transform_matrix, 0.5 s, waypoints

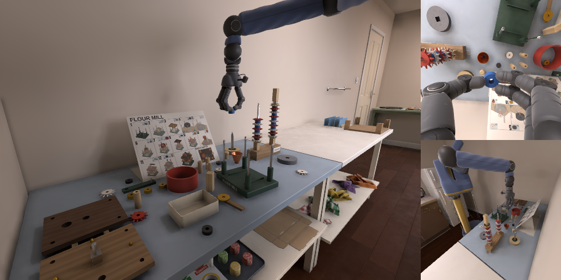R 320 -877 279, 0 0 -100, 88 47 0, 18, tips 0 -22 158, 15 18 160, -15 19 160. Base. Camera 608 9 376, -19 -95 -25, -98 20 -1
matrix: -0.467 0.884 0.000 0.320 0.884 0.467 -0.002 -0.877 -0.002 -0.001 -1.000 0.279; gripper: 0.018; thumb: 0.000 -0.022 0.158; index: 0.015 0.018 0.160; middle: -0.015 0.019 0.160
base: 0.000 0.000 0.000

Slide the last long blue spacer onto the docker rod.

matrix: -0.294 0.956 -0.002 0.152 0.956 0.294 0.003 -0.950 0.003 -0.001 -1.000 0.359; gripper: 0.003; thumb: 0.000 -0.020 0.157; index: 0.015 0.016 0.160; middle: -0.015 0.016 0.159
